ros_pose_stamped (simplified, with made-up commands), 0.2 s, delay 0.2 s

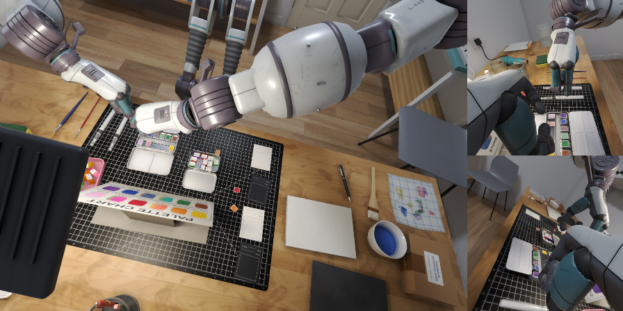R 583 -127 78, 4 20 -98, 22 96 20, 0, tips 30 54 100, 26 60 154, 8 54 93. L 623 -6 119, -31 -15 -94, -41 91 -1, 9, tips 24 -37 133, 26 -79 135, 9 -54 93. Base. Camera 948 177 654, -49 5 -87, -21 96 17
right_pose: {position: {x: 0.5831, y: -0.1268, z: 0.0783}, orientation: {x: 0.110, y: 0.989, z: 0.102, w: 0.008}}
right_gripper: {position: 0.0000}
right_thumb: {thumb_x: 0.0299, thumb_y: 0.0542, thumb_z: 0.1000}
right_index: {index_x: 0.0258, index_y: 0.0597, index_z: 0.1536}
right_middle: {middle_x: 0.0082, middle_y: 0.0544, middle_z: 0.0933}
left_pose: {position: {x: 0.6226, y: -0.0058, z: 0.1190}, orientation: {x: 0.206, y: -0.963, z: 0.042, w: 0.167}}
left_gripper: {position: 0.0091}
left_thumb: {thumb_x: 0.0240, thumb_y: -0.0371, thumb_z: 0.1331}
left_index: {index_x: 0.0264, index_y: -0.0790, index_z: 0.1353}
left_middle: {middle_x: 0.0087, middle_y: -0.0541, middle_z: 0.0925}
base: {forward: 0.0000, left: 0.0000, turn_left: 0.000}

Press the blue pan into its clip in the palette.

right_pose: {position: {x: 0.5869, y: -0.0737, z: 0.0480}, orientation: {x: 0.131, y: 0.986, z: 0.102, w: 0.011}}
right_thumb: {thumb_x: 0.0292, thumb_y: 0.0552, thumb_z: 0.0999}
right_index: {index_x: 0.0258, index_y: 0.0585, index_z: 0.1534}
right_middle: {middle_x: 0.0080, middle_y: 0.0540, middle_z: 0.0939}
left_pose: {position: {x: 0.6682, y: 0.0825, z: 0.1278}, orientation: {x: 0.315, y: -0.939, z: 0.049, w: 0.129}}
left_gripper: {position: 0.0093}
left_index: {index_x: 0.0264, index_y: -0.0790, index_z: 0.1352}
left_middle: {middle_x: 0.0087, middle_y: -0.0539, middle_z: 0.0920}
base: {forward: 0.0000, left: -0.0002, turn_left: 0.000}
